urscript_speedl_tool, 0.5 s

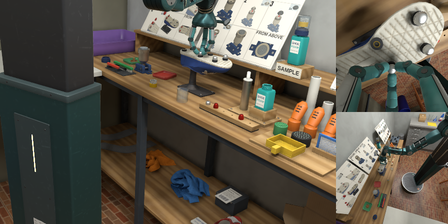R 149 322 1437, -5 99 -13, -31 -14 -94, 13, tips 0 -15 152, 13 7 152, -13 8 152. Base. Camera 504, 2 38 93, 100 -6 0

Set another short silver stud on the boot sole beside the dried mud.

speedl(in_tool([0.001, -0.001, 0.000, 0.01, -0.02, 0.13]), a=5)
rq_move(255)
set_thumb([0.000, -0.010, 0.005])
set_index([0.010, 0.009, 0.007])
set_middle([-0.006, 0.005, 0.005])
set_base([0.000, 0.000, 0.000])
